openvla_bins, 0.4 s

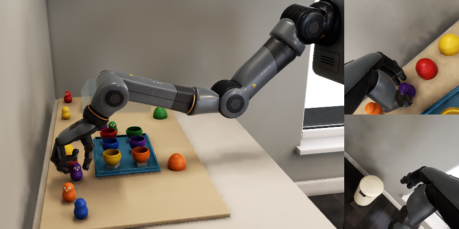R 610 -227 1765, 0 94 34, -36 -32 88, 96, tips 17 -13 122, 29 106 123, 6 107 125, -18 107 121. L -246 129 1146, 1 94 34, 99 -5 11, 33, tips 17 -22 124, 26 -72 124, 6 -71 125, -13 -40 67. Base. Camera 1386, -1 -94 -34

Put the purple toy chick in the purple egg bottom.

128 128 128 128 128 128 255 128 128 128 128 128 128 128 128 128 128 128 128 128 128 128 128 128 128 47 128 125 128 128 132 128 128 132 128 128 128 128 128 128 128
